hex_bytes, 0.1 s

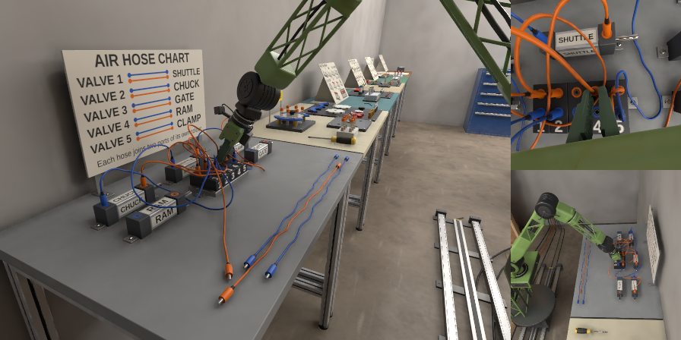R -106 319 865, -48 87 15, 30 0 96, 11. Base. Camera 371, 0 37 93, 100 -1 0

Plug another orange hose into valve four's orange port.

800800800800800800FEE800800800
